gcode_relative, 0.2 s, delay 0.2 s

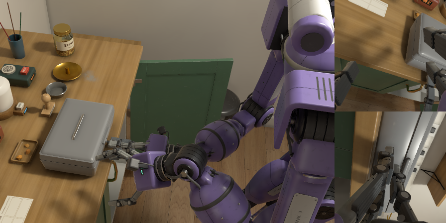R 551 51 412, 100 -2 0, 0 3 100, 2. L 517 239 504, 80 -8 -59, 30 -80 52, 107. Camera 353 826 1377, 4 -70 -71, -99 -12 7

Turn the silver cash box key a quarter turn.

T1 G91 G1 X0.0 Y0.0 Z0.0 A0.0 B0.0 C0.0 S22.3
T2 G91 G1 X0.0 Y0.0 Z0.0 A0.0 B0.0 C0.0 S106.5
